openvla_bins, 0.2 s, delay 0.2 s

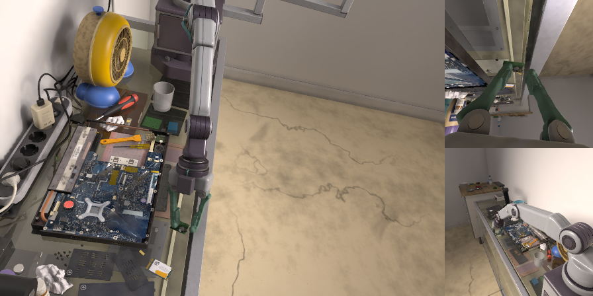R -82 164 789, -15 95 27, 96 21 -19, 26. Camera 708, 20 -68 -70

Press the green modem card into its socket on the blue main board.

130 122 136 140 130 129 68
